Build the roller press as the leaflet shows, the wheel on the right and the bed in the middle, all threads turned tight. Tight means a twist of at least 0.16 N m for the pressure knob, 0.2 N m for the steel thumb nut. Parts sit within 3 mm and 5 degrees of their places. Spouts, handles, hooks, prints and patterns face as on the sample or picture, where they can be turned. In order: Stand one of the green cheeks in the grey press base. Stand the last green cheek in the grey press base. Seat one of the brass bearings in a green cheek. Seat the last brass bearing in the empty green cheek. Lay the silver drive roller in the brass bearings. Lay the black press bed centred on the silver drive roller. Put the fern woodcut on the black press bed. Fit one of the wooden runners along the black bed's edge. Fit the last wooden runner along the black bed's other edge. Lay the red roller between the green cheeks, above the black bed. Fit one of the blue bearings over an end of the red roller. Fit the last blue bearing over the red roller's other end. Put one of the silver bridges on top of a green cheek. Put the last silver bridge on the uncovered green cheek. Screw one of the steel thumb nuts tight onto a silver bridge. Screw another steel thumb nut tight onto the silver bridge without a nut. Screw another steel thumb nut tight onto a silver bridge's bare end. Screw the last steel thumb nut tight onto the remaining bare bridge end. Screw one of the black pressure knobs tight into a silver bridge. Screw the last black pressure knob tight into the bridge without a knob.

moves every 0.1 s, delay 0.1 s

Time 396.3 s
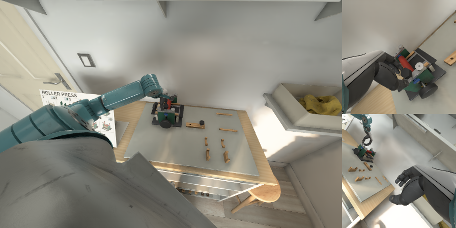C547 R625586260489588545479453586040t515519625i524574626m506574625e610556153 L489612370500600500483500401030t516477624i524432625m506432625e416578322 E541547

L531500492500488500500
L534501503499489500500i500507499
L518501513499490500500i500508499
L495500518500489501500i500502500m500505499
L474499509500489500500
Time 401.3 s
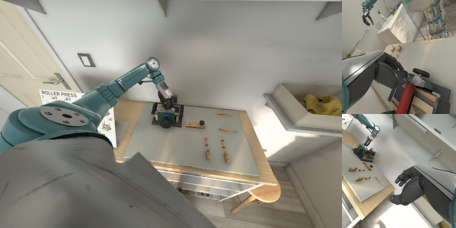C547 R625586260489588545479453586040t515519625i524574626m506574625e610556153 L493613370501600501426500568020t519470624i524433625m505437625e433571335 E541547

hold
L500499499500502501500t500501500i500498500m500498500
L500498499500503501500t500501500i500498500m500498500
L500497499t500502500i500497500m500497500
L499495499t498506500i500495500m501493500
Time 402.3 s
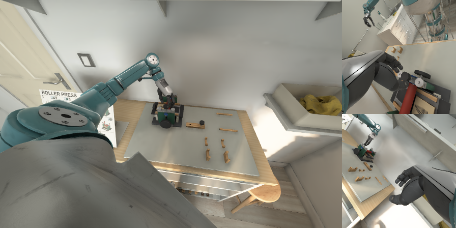C547 R625586260489588545479453586040t515519625i524574626m506574625e610556153 L493607369501600502427499568037t516480625i524427626m506427625e433570336 E541547

L500493500
hold
hold
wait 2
L504494500500498500500t499502500i500497500m500497500
L508489499500494500500
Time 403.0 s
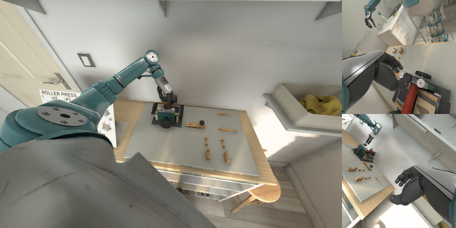C547 R625586260489588545479453586040t515519625i524574626m506574625e610556153 L493605369501600502427500568037t516479625i524427626m506427625e433569336 E541547

L517492498500487500500
L524501496499479500500t500501500
L531508495499473500500
L535512495500470500500
L537514495500469500500
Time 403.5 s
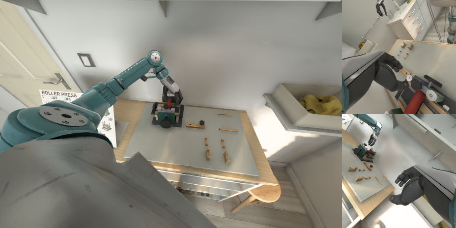C547 R625586260489588545479453586040t515519625i524574626m506574625e610556153 L503604368500600501410499544042t515481625i524424626m506424625e433571335 E541547

L538514495500468499500
L538514494500467499500
L538514494500467500500
L538515495500468500500
L538514495500468499500
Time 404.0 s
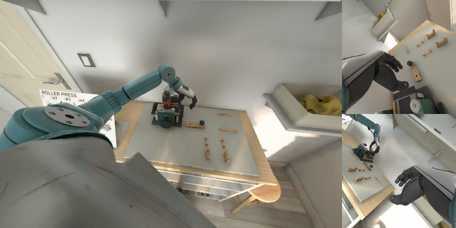C547 R625586260489588545479453586040t515519625i524574626m506574625e610556153 L523611365499600500401499487042t515481625i524424626m506424625e438578333 E541547

L538514495500467499500
L538515494501467500500
L536518495501469500500
L532522496500472500500
L522529497500481500500
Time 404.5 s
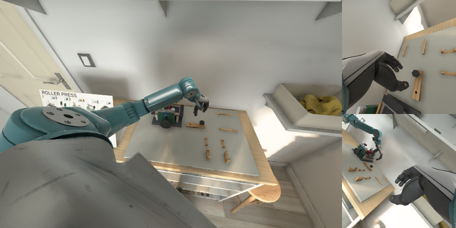C547 R625586260489588545479453586040t515519625i524574626m506574625e610556153 L543619362500600500424500435042t515481625i524424626m506424625e456588328 E541547

L512532498501489500500
L504527499
L500519500
L499510500
hold
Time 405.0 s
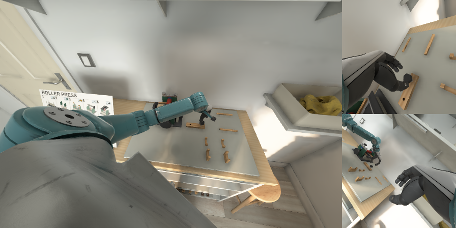C547 R625586260489588545479453586040t515519625i524574626m506574625e610556153 L549632361500600500438500421042t515481625i524424626m506424625e464594323 E541547

hold
L500500500
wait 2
L501509502499499500500
L501517503
L501519502
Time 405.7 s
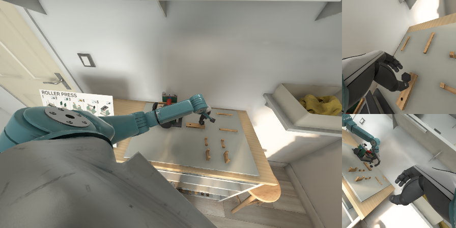C547 R625586260489588545479453586040t515519625i524574626m506574625e610556153 L549636362500600499439499421042t515481625i524424626m506424625e464594322 E541547

L500516501
L500510500
hold
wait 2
Lt500494500i500506500m500505500
hold
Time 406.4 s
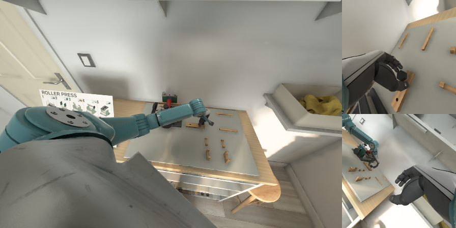C547 R625586260489588545479453586040t515519625i524574626m506574625e610556153 L550641362500600500439500421042t515481625i524424626m506424625e465596320 E541547

Li500506500m500505500
Lt500495500i500506500m500505500
Lt500496500i500506500m500505500
Lt500496500i500506500m500505500
Lt500500499i500501500m500505500
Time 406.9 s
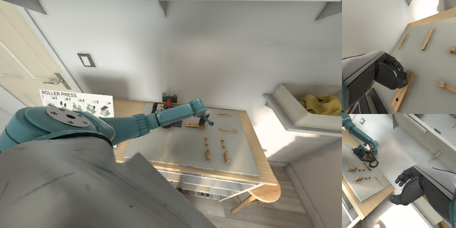C547 R625586260489588545479453586040t515519625i524574626m506574625e610556153 L550641362500600500439500421026t515474625i524433626m506432625e465596320 E541547

Lt500495499i500503499m500501500
Lt501487497i499506498m500503498
Lt502481495i499509497m500506497
Lt502481494i498510497m500507497
Lt502481494i498511497m500508497
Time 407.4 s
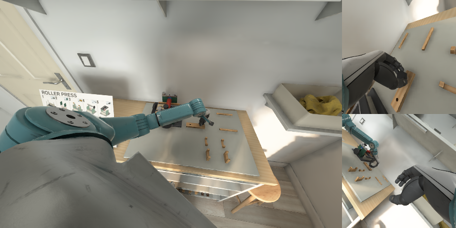C547 R625586260489588545479453586040t515519625i524574626m506574625e610556153 L550641362500600500439500421023t515472624i524435626m506434625e465596320 E541547

hold
hold
L500489500
L498478501500499500500
L491469508500495500500
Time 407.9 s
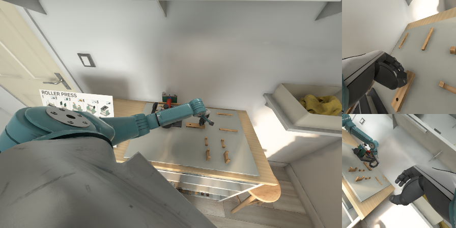C547 R625586260489588545479453586040t515519625i524574626m506574625e610556153 L550640362500600499439499421022t515472624i524435626m506434625e465595321 E541547

L482466516500490500500
L471466525500484500500e487488513
L462469532500480500500
L458470535500478501500
L458470536500477501500
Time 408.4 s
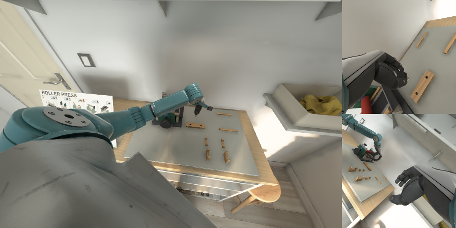C547 R625586260489588545479453586040t515519625i524574626m506574625e610556153 L538623372500600500457500410022t515472624i524435626m506434625e460590326 E541547

L458469536500477500500
L457470536500477500500
L457470536500477501500
L458471536500477501500
L459474535501478501500
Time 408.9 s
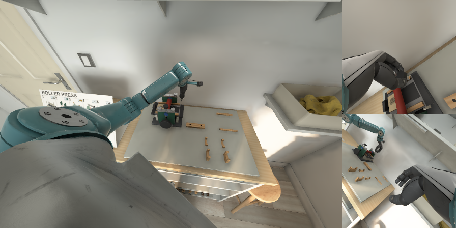C547 R625586260489588545479453586040t515519625i524574626m506574625e610556153 L516607391500600499498499400022t515472624i524435626m506434625e455583332 E541547

L463482531501480501500
L473500522500486500500
L484517513500492500500e495500500
L493522506
L498518502
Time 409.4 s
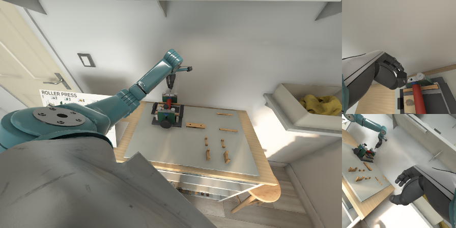C547 R625586260489588545479453586040t515519625i524574626m506574625e610556153 L499603405500600499528499404022t515472624i524435626m506434625e454578335 E541547

L500510499
L501503499
hold
L501500500500499500500
hold
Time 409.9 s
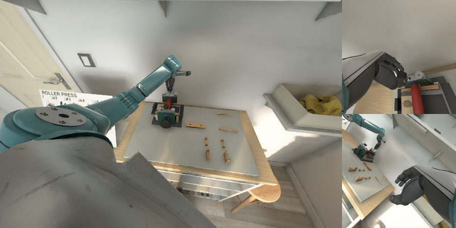C547 R625586260489588545479453586040t515519625i524574626m506574625e610556153 L499607405500600500528500404022t515472624i524435626m506434625e453580334 E541547

hold
hold
L500500501
L500502503
L500503503
L500504502
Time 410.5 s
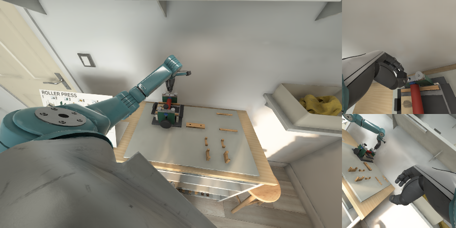C547 R625586260489588545479453586040t515519625i524574626m506574625e610556153 L499608406500600500529500404022t515472624i524435626m506434625e453579335 E541547

L499505502
L499505501
L500505500
L500505500
L500505500
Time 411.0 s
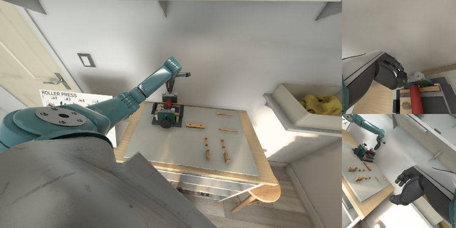C547 R625586260489588545479453586040t515519625i524574626m506574625e610556153 L499610406500600500529500404022t515472624i524435626m506434625e454580334 E541547

L500505500
L500504500
L500500500
hold
hold
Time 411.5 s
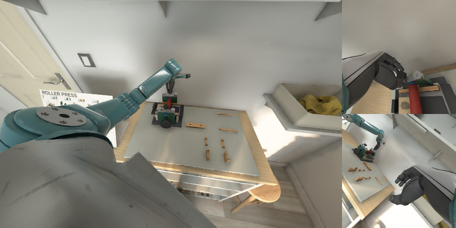C547 R625586260489588545479453586040t515519625i524574626m506574625e610556153 L499612406500600500529500404022t515472624i524436626m506435625e454581334 E541547

hold
hold
hold
L499500500500509500500
L499500499500520500500
L498500499500536500500t501485496i499509497m499506498
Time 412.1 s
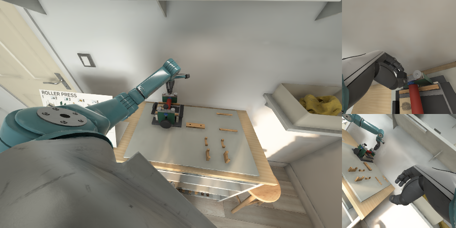C547 R625586260489588545479453586040t515519625i524574626m506574625e610556153 L498612406500600500521500402022t516472624i524436626m506435625e452581334 E541547

L499500499500549500500t501483496i499510497m499507498
L499500499500555500500t500482495i499511497
L499500500500556500500m500507497
L499500501500554499500t499484495e491482508
L499500501500552499500
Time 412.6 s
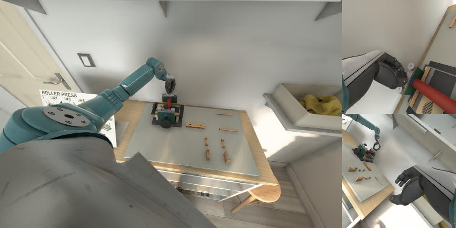C547 R625586260489588545479453586040t515519625i524574626m506574625e610556153 L498612406499600500429499429020t517471624i525437625m505435625e437575334 E541547

L499500501500548500500
L499500502500545500500
L500500502500539500500
L500499501500524499500
Lt497484495
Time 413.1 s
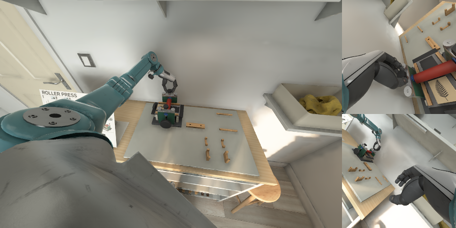C547 R625586260489588545479453586040t515519625i524574626m506574625e610556153 L498612406500600500400500490020t518471624i525437626m505435624e448567340 E541547

hold
hold
Li498509497
L500500502t499492498i499504499m500503499
L499500504t501500500i500499500m500499500
L494500512t500501500
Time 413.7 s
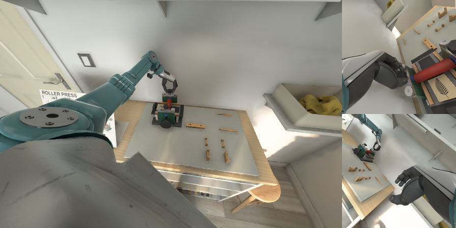C547 R625586260489588545479453586040t515519625i524574626m506574625e610556153 L498612406500600500400500493021t517471624i525436626m505435624e451565341 E541547

L489500517500499501500t499502500i500499500m500499500
L490501506501498501500t498502500i499501499m500498500
L494502490
L495501479500499500500i498505499m500500499
L498501477499499501500i499508499m500501500
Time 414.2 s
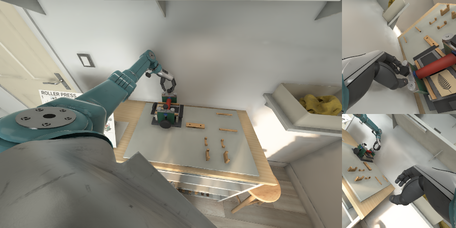C547 R625586260489588545479453586040t515519625i524574626m506574625e610556153 L495612408500600501400500492030t517474624i526426626m505432625e451564341 E541547

L508501480499499501500i499510498
L517502488499498500500i499505499m501510498
L517501509499498500500i500499500m500508498
L511500526499498500500i500496501m500502500
L500500526t499500500m500498501
